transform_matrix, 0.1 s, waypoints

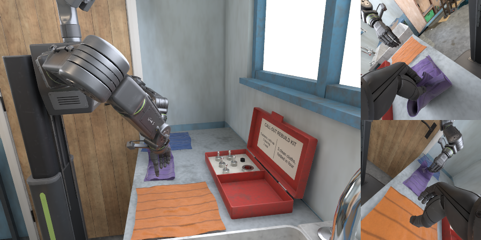R 322 -173 117, 0 0 -100, 8 100 0, 40, tips 13 13 105, 18 66 105, 3 65 106, -10 66 102, -23 67 92. L 325 108 86, 0 10 -99, 3 99 10, 0, tips 12 -36 102, 14 -48 105, 2 -46 104, -11 -42 102, -23 -44 92. Base. Camera 348 -926 514, 8 96 -28, 99 -9 -5
right matrix: -0.997 0.081 -0.001 0.322 0.081 0.997 0.001 -0.173 0.002 0.001 -1.000 0.117; gripper: 0.040; thumb: 0.013 0.013 0.105; index: 0.018 0.066 0.105; middle: 0.003 0.065 0.106; ring: -0.010 0.066 0.102; little: -0.023 0.067 0.092
left matrix: -1.000 0.031 0.000 0.325 0.031 0.994 0.103 0.108 0.003 0.102 -0.995 0.086; gripper: 0.000; thumb: 0.012 -0.036 0.102; index: 0.014 -0.048 0.105; middle: 0.002 -0.046 0.104; ring: -0.011 -0.042 0.102; little: -0.023 -0.044 0.092
base: 0.000 0.000 0.000

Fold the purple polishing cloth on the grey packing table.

right matrix: -0.997 0.081 -0.001 0.321 0.081 0.997 0.002 -0.173 0.001 0.001 -1.000 0.117; gripper: 0.039; little: -0.023 0.068 0.092
left matrix: -1.000 0.030 0.008 0.327 0.030 0.989 0.148 0.078 -0.003 0.148 -0.989 0.096; thumb: 0.017 -0.063 0.086; index: 0.017 -0.030 0.097; middle: 0.004 -0.039 0.100; little: -0.024 -0.045 0.092
base: 0.001 0.000 0.000
